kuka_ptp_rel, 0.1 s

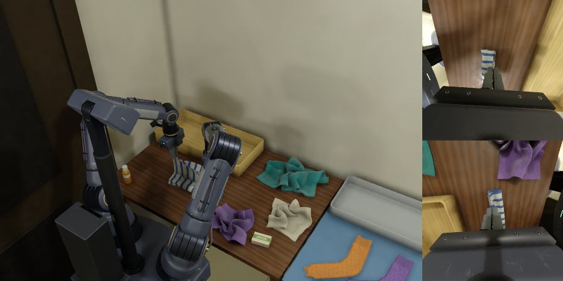R joints -20 38 10 92 -27 64 -46, 458 -34 137, 0 0 -100, -100 0 0, 2. L joints 1 25 15 100 -29 63 -62, 452 178 145, 0 0 -100, 100 0 0, 2. Torso joints 493. Base. Camera -607 -828 1376, 62 47 -63, 57 -82 -5

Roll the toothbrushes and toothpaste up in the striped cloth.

R: PTP_REL {A1 -0.12, A2 -0.33, A3 0.07, A4 0.20, A5 0.09, A6 0.17, A7 0.11}
R: GRIP(0.0)
L: PTP_REL {A1 0.03, A2 -0.29, A3 0.05, A4 0.16, A5 0.09, A6 0.11, A7 -0.06}
L: GRIP(0.0)
